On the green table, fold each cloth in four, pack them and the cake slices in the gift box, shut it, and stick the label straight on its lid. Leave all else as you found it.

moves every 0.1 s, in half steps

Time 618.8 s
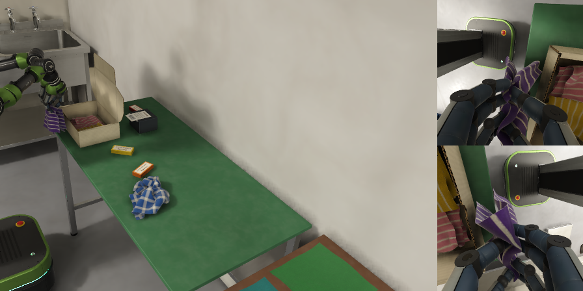C531 R318731687475597497421478442000t500498644i512508645m488509647e290685598 L308731701489597477579522557000t500504644i512492645m488492647e218685682

R543514529497500503500 L541512530
R543512529 L541512530
R542512532499500501500 L541512530
R542510532 L542512532500500500500
R541510530 L542510532
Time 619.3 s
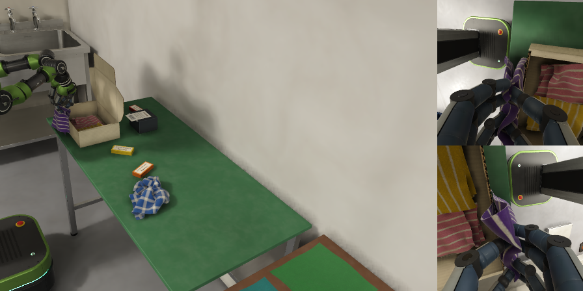C531 R327734694473596495422475443000t500498644i512508645m488509647e294684608 L317734708488596476579524557000t500504644i512492645m488492647e228685685

R543510529 L544510530
R543512529 L543512529
R543514529 L541514530
R540518529 L540518529
R540520529 L540520529
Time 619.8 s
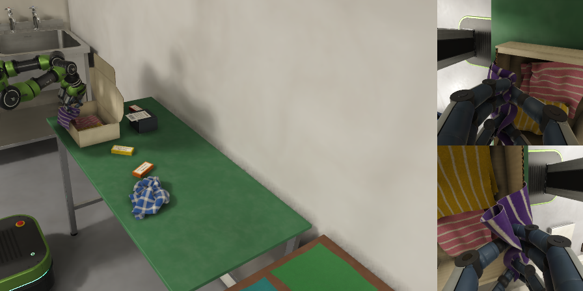C531 R336737701473596495422475443000t500498644i512508645m488509647e299681616 L327737714488596476579524557000t500504644i512492645m488492647e238684688

R538524527 L538524527
R538524527501500499500 L538524527
R538524527503500494500 L537526526503498494500
R537524526508500490500 L537524526506498492500
R536524524509500486500 L534524526510500488500
